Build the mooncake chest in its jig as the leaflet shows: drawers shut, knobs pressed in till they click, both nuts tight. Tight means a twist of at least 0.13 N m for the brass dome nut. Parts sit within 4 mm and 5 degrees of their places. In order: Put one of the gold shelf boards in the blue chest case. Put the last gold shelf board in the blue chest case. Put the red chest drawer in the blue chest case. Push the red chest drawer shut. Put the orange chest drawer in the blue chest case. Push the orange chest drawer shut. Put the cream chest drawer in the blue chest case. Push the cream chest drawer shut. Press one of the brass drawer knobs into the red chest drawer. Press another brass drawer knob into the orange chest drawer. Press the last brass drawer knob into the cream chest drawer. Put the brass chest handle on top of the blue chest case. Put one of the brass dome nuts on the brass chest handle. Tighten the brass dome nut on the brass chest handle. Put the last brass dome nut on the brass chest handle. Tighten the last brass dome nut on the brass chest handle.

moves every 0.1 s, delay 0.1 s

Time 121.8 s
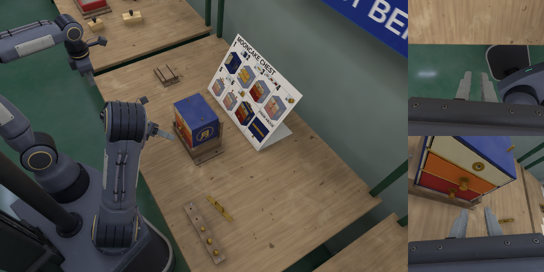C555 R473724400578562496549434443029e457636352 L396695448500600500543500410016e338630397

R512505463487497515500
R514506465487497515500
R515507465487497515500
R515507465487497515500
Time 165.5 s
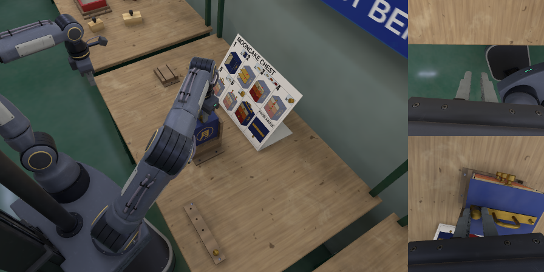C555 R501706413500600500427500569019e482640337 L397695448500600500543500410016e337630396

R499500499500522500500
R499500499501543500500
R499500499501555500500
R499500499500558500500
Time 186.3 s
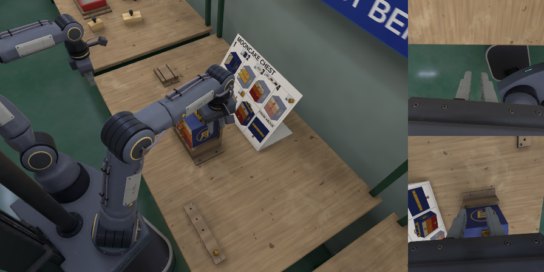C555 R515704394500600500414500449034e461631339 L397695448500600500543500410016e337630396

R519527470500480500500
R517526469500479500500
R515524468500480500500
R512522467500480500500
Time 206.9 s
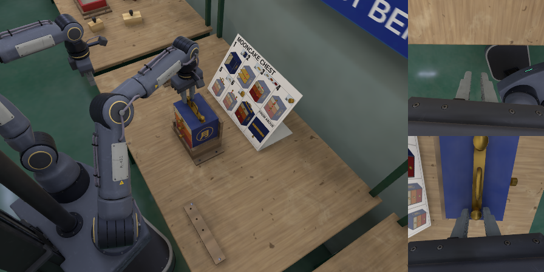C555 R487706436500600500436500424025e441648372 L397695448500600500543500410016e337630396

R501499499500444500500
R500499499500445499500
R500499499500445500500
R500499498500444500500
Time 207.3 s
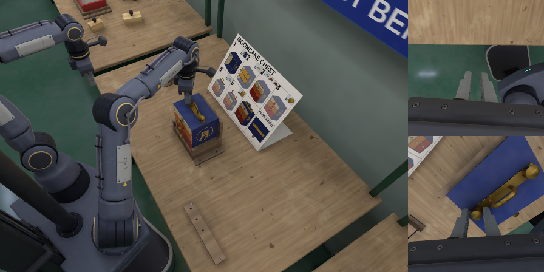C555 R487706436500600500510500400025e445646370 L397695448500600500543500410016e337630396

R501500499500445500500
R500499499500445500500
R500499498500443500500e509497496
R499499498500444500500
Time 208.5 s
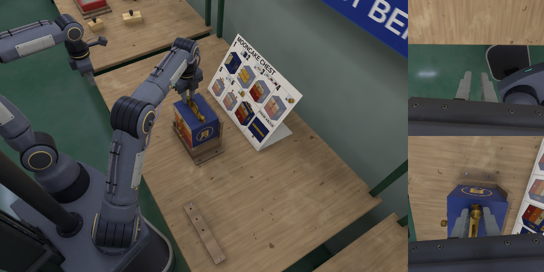C555 R487706436500600500561500579025e458643363 L397695448500600500543500410016e337630396

R500500499500444500500
R500500499500444500500
R500499499500445500500
R500499498500445500500e508501497
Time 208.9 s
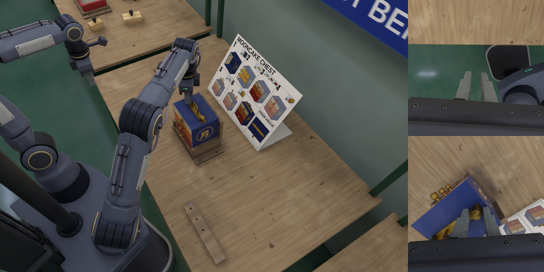C555 R487706436500600500487500599025e463644361 L397695448500600500543500410016e337630396

R500499498500443500500
R499499499500448500500
R500499499501469500500
R500499499501488500500
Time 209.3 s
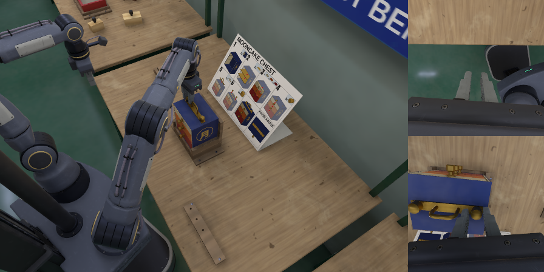C555 R487706436500600500428500570025e466644360 L397695448500600500543500410016e337630396

R500499498500498500500
R500500499500500500475
hold
hold
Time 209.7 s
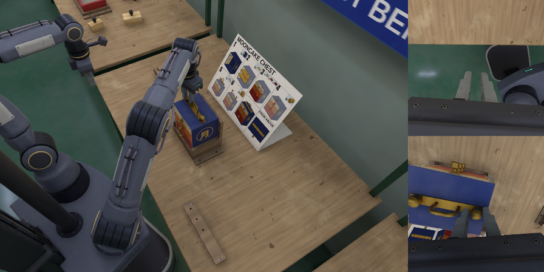C555 R488706436500600500427500568025e466644360 L397695448500600500543500410016e337630396

hold
hold
R500499498
R500499498500505500500
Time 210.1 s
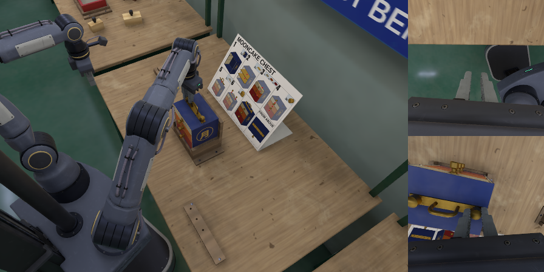C555 R487706436500600500427500569018e466644360 L397695448500600500543500410016e337630396

R500499498500525500500
R500499498500545500500
R500499498500555500500
R500499498500556500500e487499505
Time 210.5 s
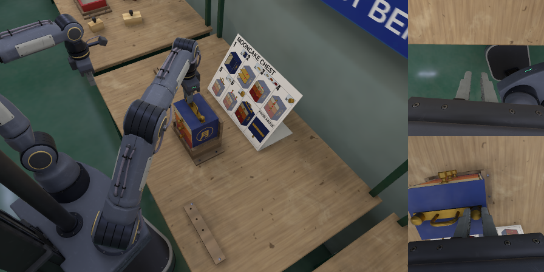C555 R488706436500600500472500596018e464643361 L397695448500600500543500410016e337630396

R500499498500557500500
R500499499500558500500
R500499499500558500500
R500499499500559500500
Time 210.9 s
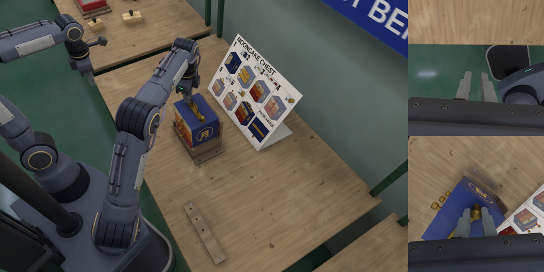C555 R488706436500600500550500586018e459643363 L397695448500600500543500410016e337630396

R500499499500557500500
R500499499500556500500e487501506
R500499499500558500500
R500499499500557500500
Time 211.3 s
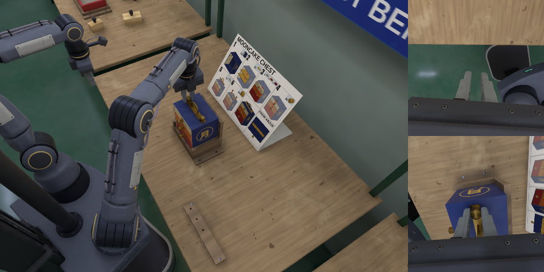C555 R487707436500600500597500524018e454643365 L397695448500600500543500410016e337630396

R500499499501559500500
R500499499501557500500
R501499499500557500500e488504507
R501499499500558500500
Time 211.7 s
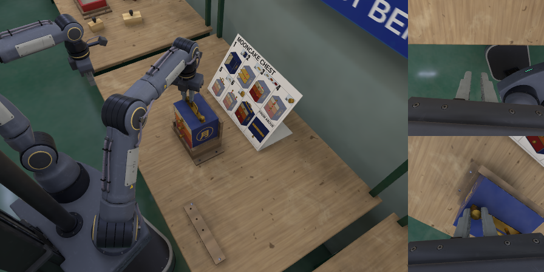C555 R487707436500600500583500444018e450644367 L397695448500600500543500410016e337630396

R501499499500557500500
R501499499500557500500
R501499499500557500500
R501499498500558500500e487506508
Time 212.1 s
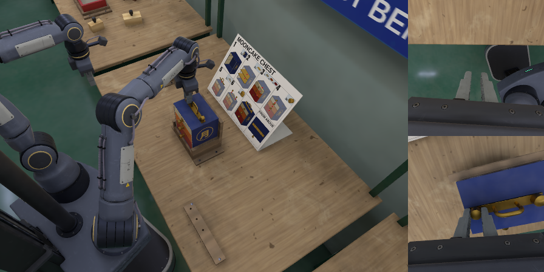C555 R487707436499600500518500402018e446645369 L397695448500600500543500410016e337630396

R501499498500558499500
R501499498500557499500
R501499498500558500500
R501499498500557500500
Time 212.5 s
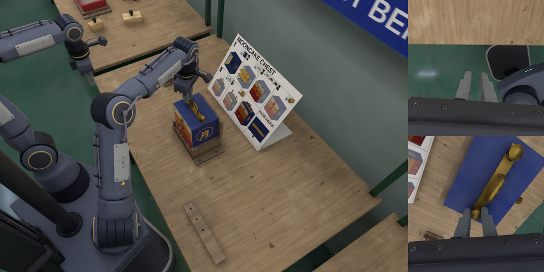C555 R487707436500600500440500420018e441648372 L396695448500600500543500410016e337630396

R501499498500557500500
R501499498500552500500e490509508
R501499498500533500500
hold
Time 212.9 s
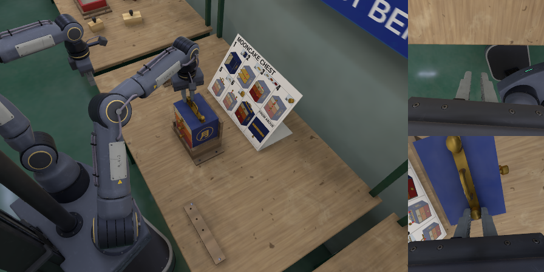C555 R487707436500600501403500476018e438650375 L396695448500600500543500410016e337630396

hold
R500499498500500499514
R500499498500500499507
hold
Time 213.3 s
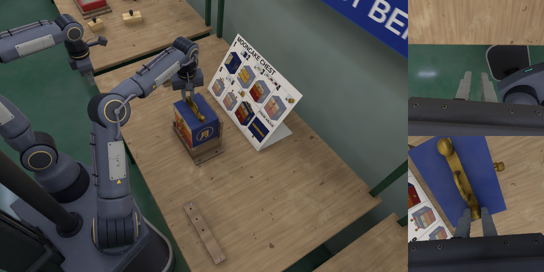C555 R487707436500600501402500478018e437650375 L397695448500600500543500410016e337630396

hold
hold
R500499499500495500500
R500499499500488500500
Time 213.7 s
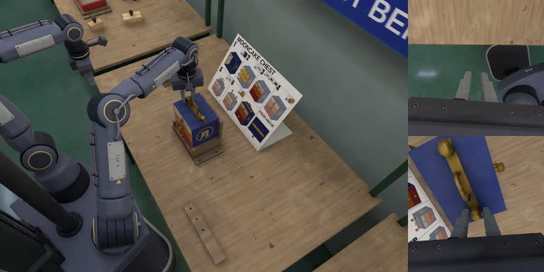C555 R487706436500600500403500476025e437650375 L397695448500600500543500410016e337630396

R500499498500474500500
R500500498500458500500
R501500498500447500500
R501499499500445500500
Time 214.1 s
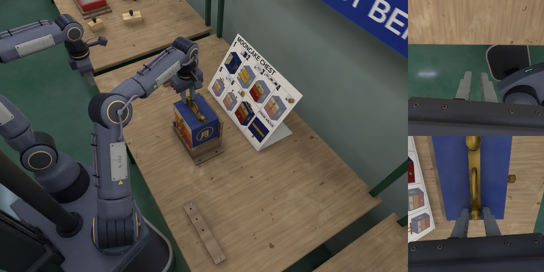C555 R487707436500600500428500431025e440648373 L397695448500600500543500410016e337630396

R500499499500443500500
R500499499500444500500e509496495
R500499498500445500500
R500499498500444500500
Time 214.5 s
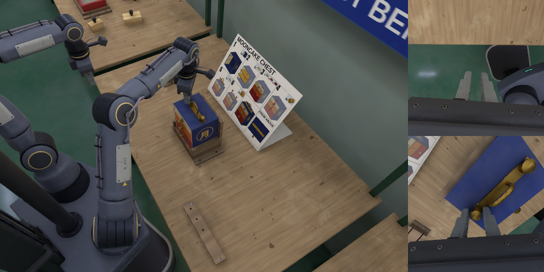C555 R487707436500600500499500400025e444646370 L397695448500600500543500410016e337630396

R500499498500444500500
R500500499500445500500
R500499499500444500500e509498496
R500499499500443500500
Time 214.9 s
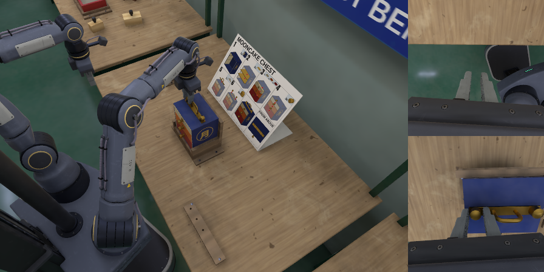C555 R488707436500600500571500430025e449644368 L397695448500600500543500410016e337630396

R499499499500444500500
R500499498500444500500
R500500498500444500500
R500500498501443500500
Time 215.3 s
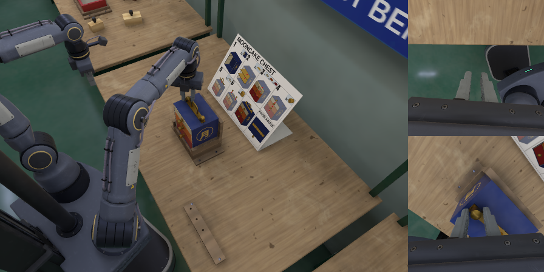C555 R488707436500600500600500502025e454643365 L397695448500600500543500410016e337630396

R500499499501445500500e509500496
R500499499500443499500
R500499499500444499500
R500499499500444500500
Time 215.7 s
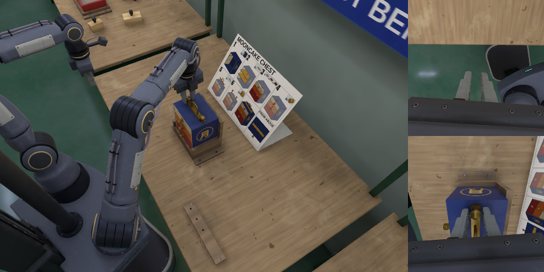C555 R487707436500600500569500572025e458643363 L397695448500600500543500410016e337630396

R500499498500444500500
R500499498500443500500
R500500498500444500500
R500500499500444500500e508501498
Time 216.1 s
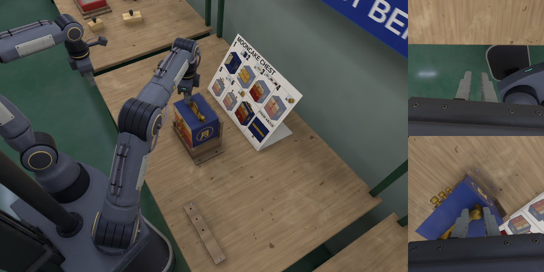C555 R488707436500600500496500600025e463643361 L397695448500600500543500410016e337630396

R500499499500445500500
R499499499500444500500
R500499499501458500500
R500499499501479500500
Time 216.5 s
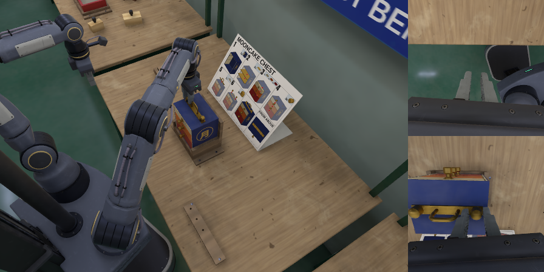C555 R487707436500600500431500572025e466644360 L397695448500600500543500410016e337630396

hold
R499500499500500500475
hold
hold
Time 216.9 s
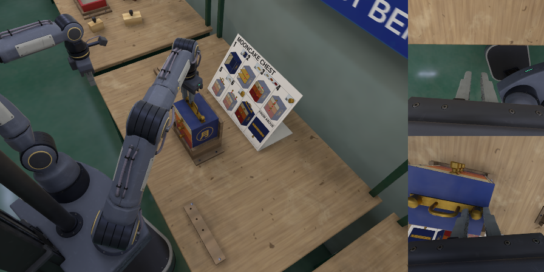C555 R487707436500600500427500569025e466644360 L397695448500600500543500410016e337630396

hold
hold
hold
hold
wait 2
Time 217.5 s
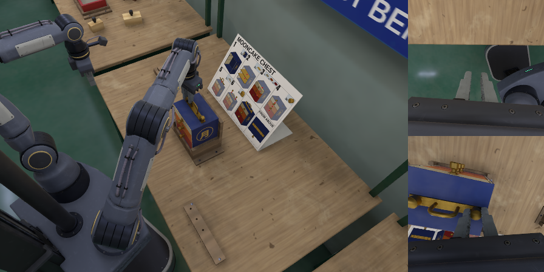C555 R487707436500600500427500569018e466644360 L397695448500600500543500410016e337630396

R500499498500514500500
R500499498500536500500
R500499498500552500500
R500499498500557500500
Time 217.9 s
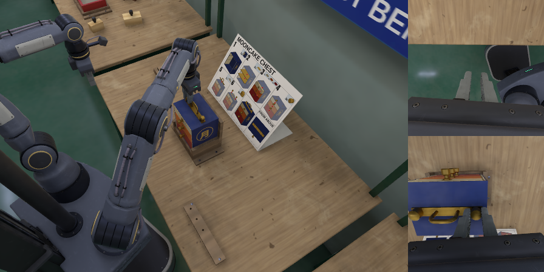C555 R487707436500600500462500592018e464643361 L397695448500600500543500410016e337630396

R500499498500557500500e487500505
R500499498500558500500
R500499498500558500500
R501499498500558500500
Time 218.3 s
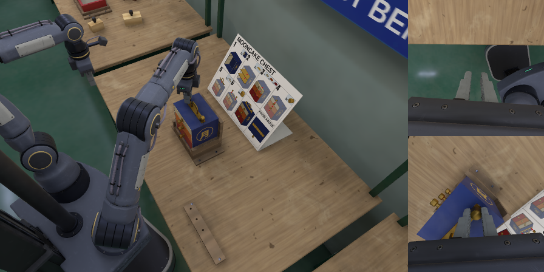C555 R487707436500600500541500591018e460643362 L397695448500600500543500410016e337630396

R501499498500557500500
R501499498500558500500e487501506
R500499498500557500500
R500499498500558500500
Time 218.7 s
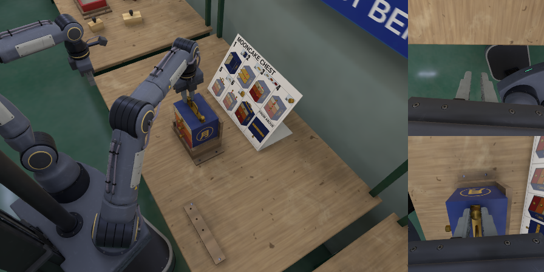C555 R487707436500600500594500533018e455643364 L396695448500600500543500410016e337630396

R500499498500558500500
R500499498500558500500
R500499498500557500500
R500499498500558500500e487504508
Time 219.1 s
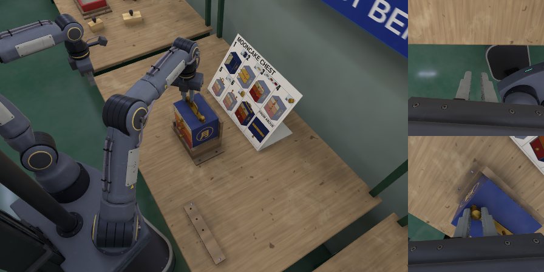C555 R487707436500600500589500454018e451644366 L397695448500600500543500410016e337630396

R500499498500558500500
R501499498500558500500
R501499498500556500500
R501499498500557500500
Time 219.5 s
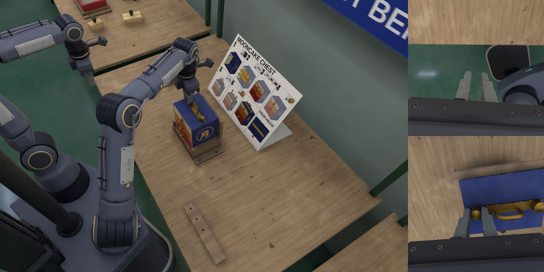C555 R487707436500600500527500404018e446645369 L396695448500600500543500410016e337630396

R500499498500557500500e488506508
R500499498500558500500
R500499498500557500500
R500499498500558500500
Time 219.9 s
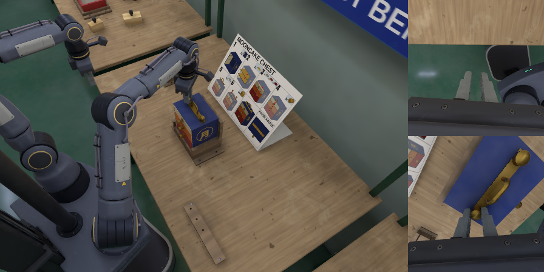C555 R487707436500600500448500415018e442647372 L397695448500600500543500410016e337630396

R500499498500557500500e490508508
R501499498500557500500
R500499498500543500500
R501499498500522500500
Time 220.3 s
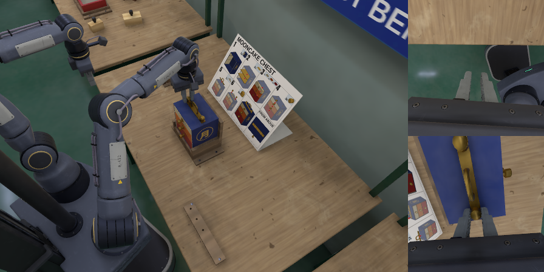C555 R487707436500600500404500473018e438650375 L396695448500600500543500410016e337630396

hold
hold
R500499498500500500500
R500499498500500500514
R500499498500500500507
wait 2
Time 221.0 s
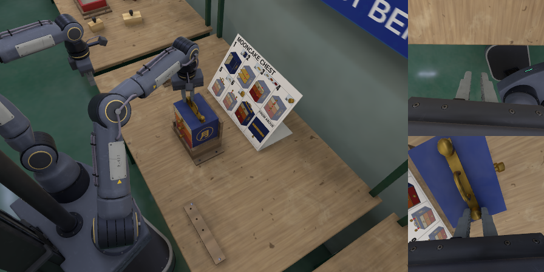C555 R487707436500600500403500478021e438650375 L397695448500600500543500410016e337630396

hold
R500499499
R500499499500498500500
R500499499500492500500
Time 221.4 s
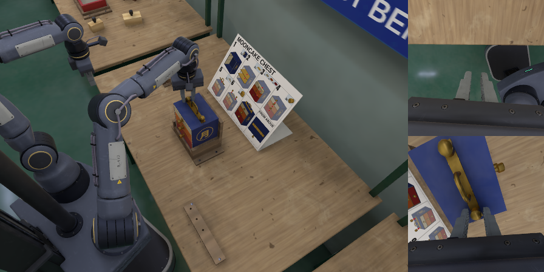C555 R487707436500600500403500477025e438650375 L397695448500600500543500410016e337630396

R500500499500483500500
R500500498500467500500
R500499498500452500500e506495495
R500498498501445500500
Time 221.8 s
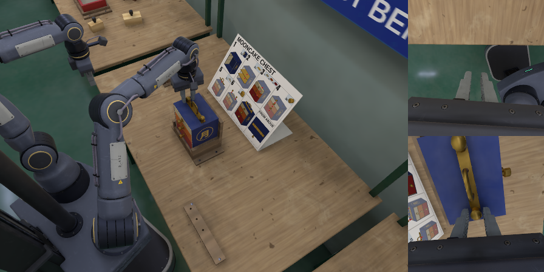C555 R487707436500600500416500446025e440649373 L397695448500600500543500410016e337630396

R500499499501443500500
R500500499500444500500
R500499499500444500500
R500499499500444500500e509497495
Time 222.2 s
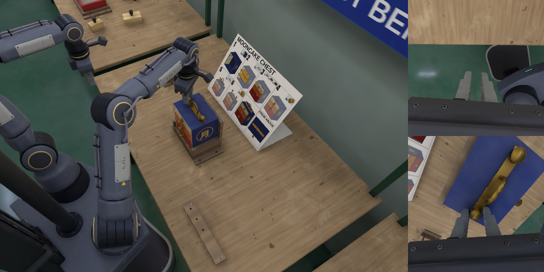C555 R487707436500600500480500402025e444646370 L397695448500600500543500410016e337630396

R501499498500445500500
R500500499500444500500
R500499499500443500500
R500499498500444500500
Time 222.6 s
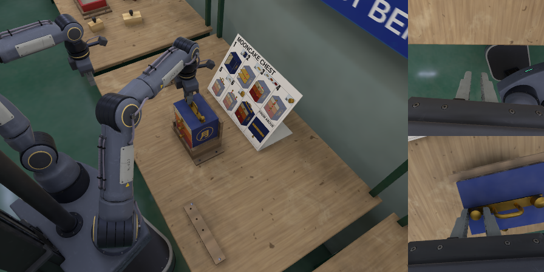C555 R487707436500600500556500417025e449644368 L397695448500600500543500410016e337630396

R500499498500444500500e509498495
R500499498500444500500
R500500499500445500500
R500499499501444500500
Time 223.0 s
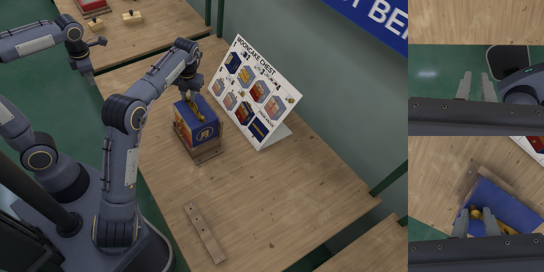C555 R487707436500600500598500481025e453644366 L397695448500600500543500410016e337630396

R500499499501444500500
R500499498500443499500
R500500499500444499500e508501497
R500499499500444500500
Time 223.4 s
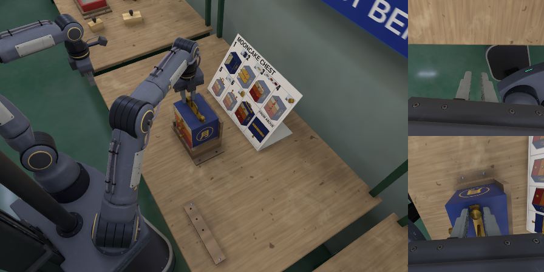C555 R488707436500600500582500558025e457643363 L397695448500600500543500410016e337630396

R500499499500444500500
R500499498500445500500
R499500498500444500500
R499499498500444500500
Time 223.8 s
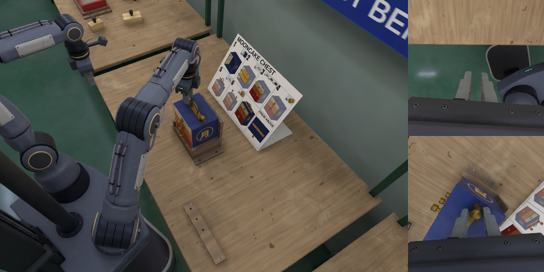C555 R488707436500600500517500599025e462643362 L397695448500600500543500410016e337630396

R500499499500443500500e508501498
R500499499500444500500
R500500499500449500500
R500499499501469500500
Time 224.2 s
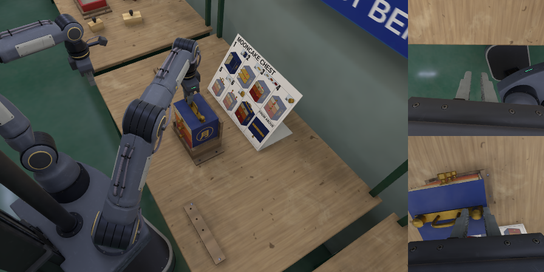C555 R487707436500600500441500581025e466644361 L397695448500600500543500410016e337630396

R500499499
hold
R500500499500500500475
hold
hold
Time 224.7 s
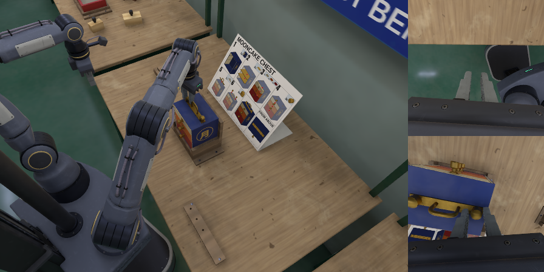C555 R488707436500600500427500568025e466644360 L397695448500600500543500410016e337630396

hold
hold
R500499498
R500499498500506500500
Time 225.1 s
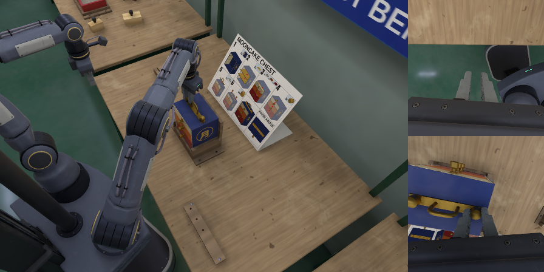C555 R487707436500600500427500568019e466644360 L397695448500600500543500410016e337630396

R500499498500525500500
R500499498500545500500
R500499498500555500500
R500499498500557500500
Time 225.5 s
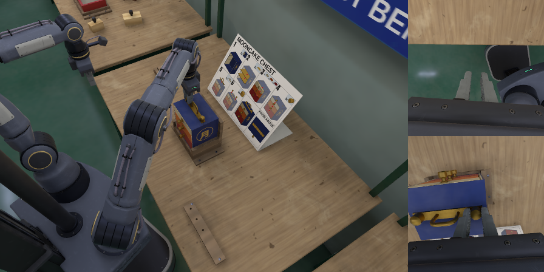C555 R488707436500600500471500596019e464643361 L397695448500600500543500410016e337630396

R500499498500558500500e487500505
R500499498500557500500
R500499499500557500500
R500499499500557500500
